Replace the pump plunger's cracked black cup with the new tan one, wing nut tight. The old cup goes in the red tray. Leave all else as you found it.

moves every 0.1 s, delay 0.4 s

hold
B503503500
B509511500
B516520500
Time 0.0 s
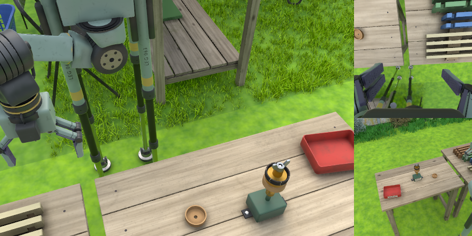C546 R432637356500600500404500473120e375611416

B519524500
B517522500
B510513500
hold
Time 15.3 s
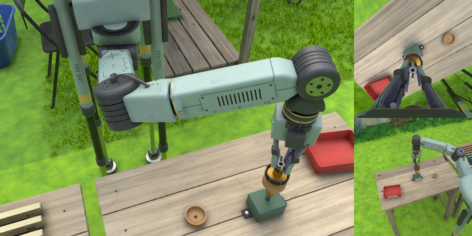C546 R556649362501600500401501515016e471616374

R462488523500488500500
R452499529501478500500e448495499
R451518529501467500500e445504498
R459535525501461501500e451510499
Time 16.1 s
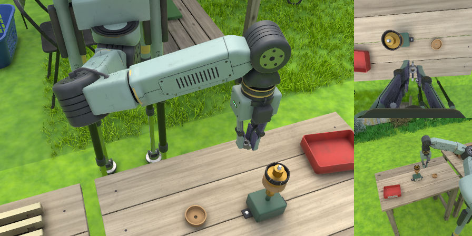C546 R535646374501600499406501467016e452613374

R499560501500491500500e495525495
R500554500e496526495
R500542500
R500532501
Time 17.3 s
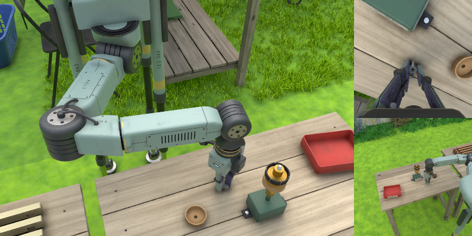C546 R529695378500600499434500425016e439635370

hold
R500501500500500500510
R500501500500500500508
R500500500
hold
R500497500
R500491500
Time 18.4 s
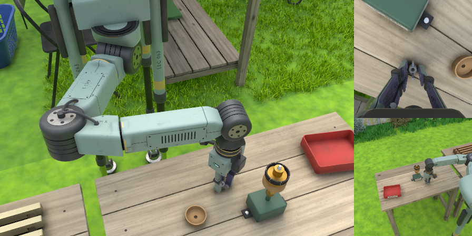C546 R529695378500600500434500425024e439635370

R501437499501499500500
R503435498501497500500
R509438495500494500500
R518441489500492501500
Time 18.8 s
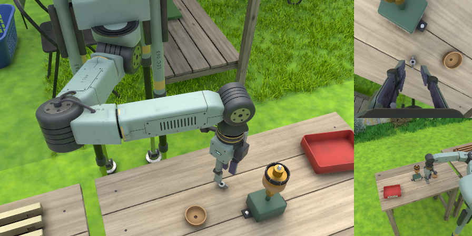C546 R529680378500600499434500425040e439629371

R530451482500491501500
R543473474500491500500
R550492469499493500500
R548506470499496500500
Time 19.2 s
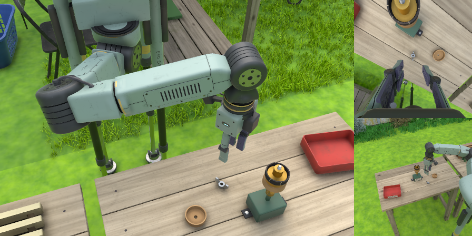C546 R531654377501600500439500421044e442617373

R538513476499498500500
R521519487
R508521494499500499486
R502520498
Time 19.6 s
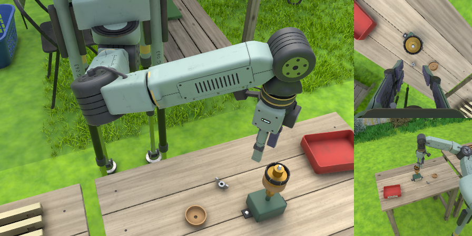C546 R546643368500600501447501415044e461612374

R501515499499500500472
R501509500
R500504500500500500500
hold
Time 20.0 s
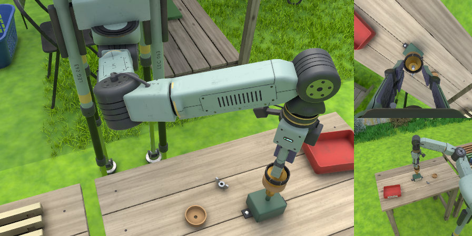C546 R556651362500600500448500414040e471615374

hold
R500495500
R500487500500500500490
R500474500
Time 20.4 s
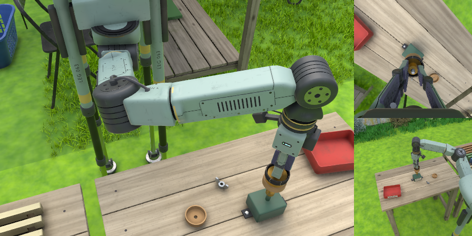C546 R556653362500600500448500414020e470617374

R501465503
R508465518
R516476535
R523490548
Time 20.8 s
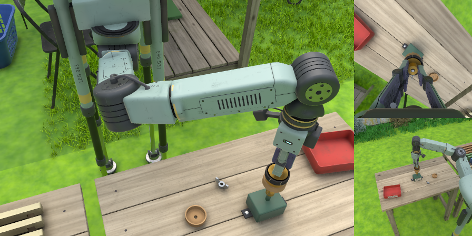C546 R556650362500600500448500414020e470616374

R524503551
R522523547
R517541536
R511555523
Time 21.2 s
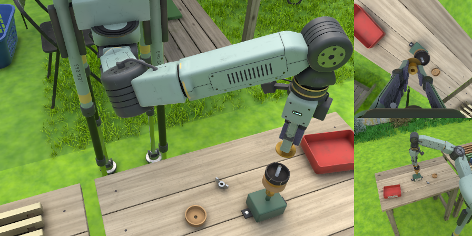C546 R560638371500600500448500414020e475610378

R506559513e499524490
R502562506e496526489
R500561502e496527490
R500559500
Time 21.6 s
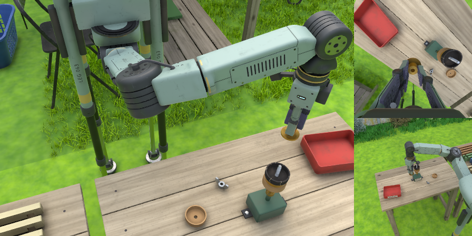C546 R568647387500600499448499414020e482612379

R500550499
R500540500
R500529500
R499519500
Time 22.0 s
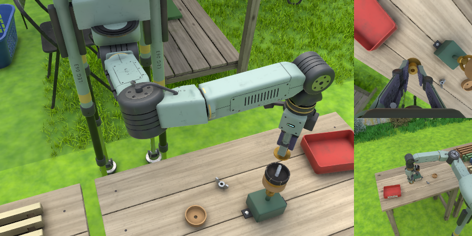C546 R569675391500600500448500414020e481622375

R499513500
R500505500
hold
R500501500
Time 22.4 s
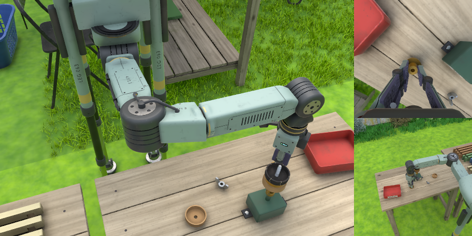C546 R570690391500600500448500414020e481631373

hold
R500500500
hold
hold
hold
R500500500500500500510
R500500500500500500508
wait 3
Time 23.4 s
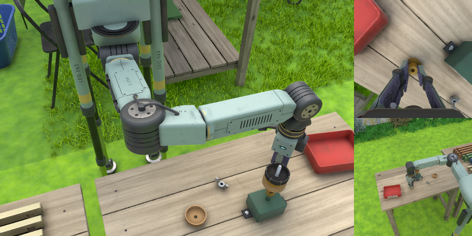C546 R569692391500600500448500414020e481632372

R500494500
R500486500500500500540
R500472500500500500540
R500460500500500500540
R500447500500500500540
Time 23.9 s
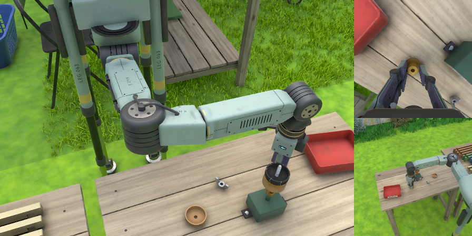C546 R569692391500600500448500414028e481632372

R500440499500500500535
R499435496500502500500
R496436492500505500500
R491442480500509500500
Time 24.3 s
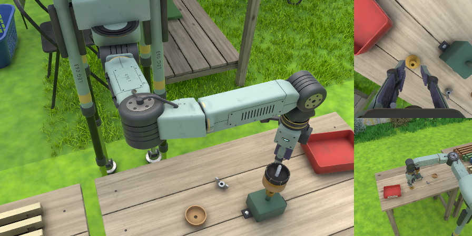C546 R569682391500600500448500414040e481627373

R485453467500511501500
R479473453500512501500
R475490445500511500500
R476509450500508500500
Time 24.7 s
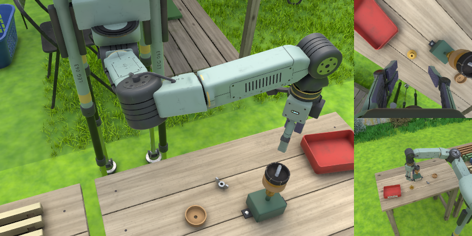C546 R569660390501600500447500415071e481615377

R481522461
R490529478
R497528491499500500489
R500522499
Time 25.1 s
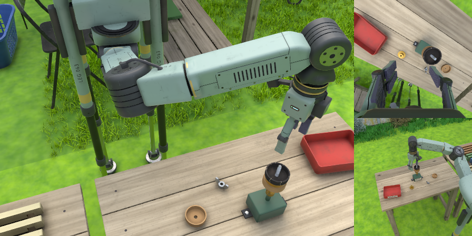C546 R561643373501600500434501425075e475610377

R500517500500500500475
R500511500
hold
R500501501500500500493
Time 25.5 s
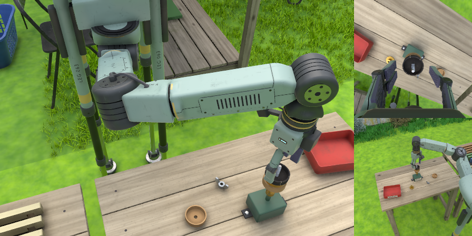C546 R556653362501600500431501428074e470616374

hold
hold
hold
R500494500
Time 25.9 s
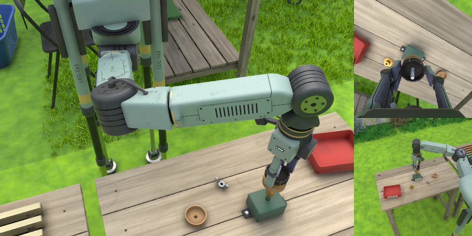C546 R556658362501600500431501428053e469618373

R500486500500500500508
R500473500
R503464502
R516465512499501500500
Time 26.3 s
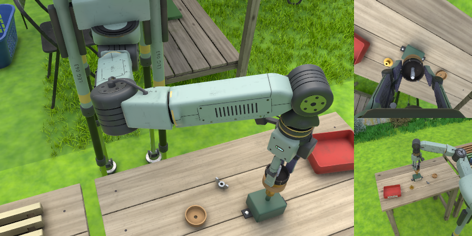C546 R556658362501600500431501428050e469618373

R532474524500502501500
R544489533500504501500
R550503536500506500500
R550515536499507499500
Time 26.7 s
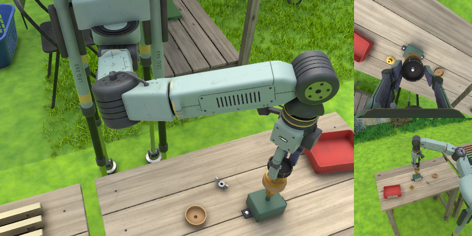C546 R556648362501600500431501428051e471614375

R548523535499508499500
R547530534500509499500
R545533533500509499500
R544536533500507499500
